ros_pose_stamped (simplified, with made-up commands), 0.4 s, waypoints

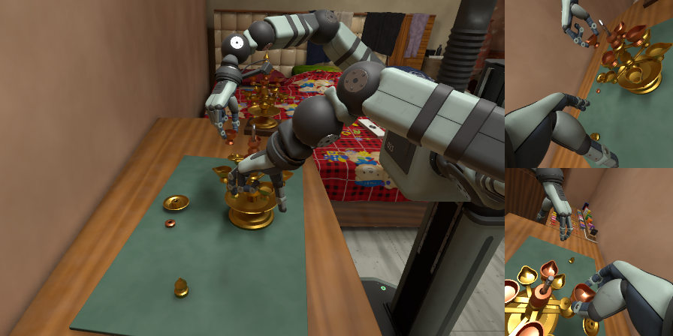R 548 10 251, -21 16 -97, 61 80 0, 18, tips 13 17 104, 12 57 105, 6 38 52, -8 36 47. L 483 221 213, 0 0 -100, -83 56 0, 81, tips 12 10 103, 20 -89 104, 5 -90 105, -8 -34 55. Base. Camera 508 693 547, -2 -87 -50, -100 1 2
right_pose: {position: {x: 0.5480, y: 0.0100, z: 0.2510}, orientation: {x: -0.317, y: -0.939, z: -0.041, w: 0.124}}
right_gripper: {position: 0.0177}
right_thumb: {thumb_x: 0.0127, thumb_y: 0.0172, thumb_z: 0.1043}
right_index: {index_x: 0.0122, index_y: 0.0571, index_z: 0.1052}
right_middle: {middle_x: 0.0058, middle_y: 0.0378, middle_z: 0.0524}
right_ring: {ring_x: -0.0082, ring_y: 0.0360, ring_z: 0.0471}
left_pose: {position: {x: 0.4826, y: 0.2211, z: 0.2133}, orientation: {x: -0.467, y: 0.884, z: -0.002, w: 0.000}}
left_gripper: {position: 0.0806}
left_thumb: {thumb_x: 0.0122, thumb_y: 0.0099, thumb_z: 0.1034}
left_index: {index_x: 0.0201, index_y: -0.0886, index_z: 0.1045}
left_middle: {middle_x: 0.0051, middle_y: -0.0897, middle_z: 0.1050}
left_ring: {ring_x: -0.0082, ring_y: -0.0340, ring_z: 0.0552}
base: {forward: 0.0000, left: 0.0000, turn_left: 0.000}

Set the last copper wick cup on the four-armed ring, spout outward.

right_pose: {position: {x: 0.5452, y: 0.0115, z: 0.2423}, orientation: {x: -0.313, y: -0.941, z: -0.040, w: 0.124}}
right_gripper: {position: 0.0024}
right_thumb: {thumb_x: 0.0135, thumb_y: 0.0271, thumb_z: 0.1026}
right_index: {index_x: 0.0133, index_y: 0.0486, index_z: 0.1032}
right_middle: {middle_x: 0.0058, middle_y: 0.0379, middle_z: 0.0523}
right_ring: {ring_x: -0.0081, ring_y: 0.0360, ring_z: 0.0470}
left_thumb: {thumb_x: 0.0123, thumb_y: 0.0094, thumb_z: 0.1035}
left_index: {index_x: 0.0194, index_y: -0.0886, index_z: 0.1044}
left_middle: {middle_x: 0.0049, middle_y: -0.0897, middle_z: 0.1050}
left_ring: {ring_x: -0.0081, ring_y: -0.0339, ring_z: 0.0550}
